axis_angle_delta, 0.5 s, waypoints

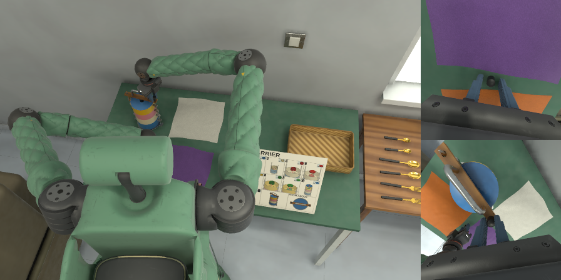R 783 124 241, 0 0 -100, 79 -61 0, 17. L 562 134 16, 0 -1 -100, -96 30 0, 34. Base. Camera -306 -233 1672, 51 5 -86, 2 -100 -5

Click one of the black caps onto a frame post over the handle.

right position: -0.1 -0.1 -0.6; rotation: -0.73 0.68 -0.10 0.1; gripper: 0.0
left position: 0.0 0.0 0.0; gripper: 0.0
base: 0.0 0.0 0.0
